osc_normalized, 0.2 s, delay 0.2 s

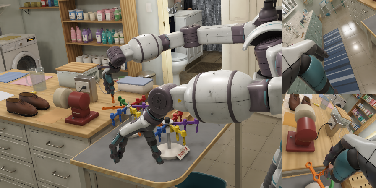R 880 -183 260, -1 -3 -100, 68 -73 1, 9, tips 20 42 153, 34 67 154, 9 76 154. L 423 600 335, 0 0 -100, -100 0 0, 119, tips 21 14 152, 30 -130 154, 6 -130 154. Base. Camera 2 1582 952, 35 -87 -35, -94 -33 -9

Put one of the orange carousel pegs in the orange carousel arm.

[-0.004, 0.013, -0.116, -0.024, 0.003, 0.000, 1.00, 0.000, 0.000, 0.000, 0.000, 0.000, 0.000, 0.000, 0.000, 0.000, 0.000, 0.000, 0.000, 0.000, 0.000, 0.000, -1.00, 0.000, 0.000, 0.000, 0.000, 0.000, 0.000, 0.000, 0.000, 0.000, 0.000, 0.000, 0.000]
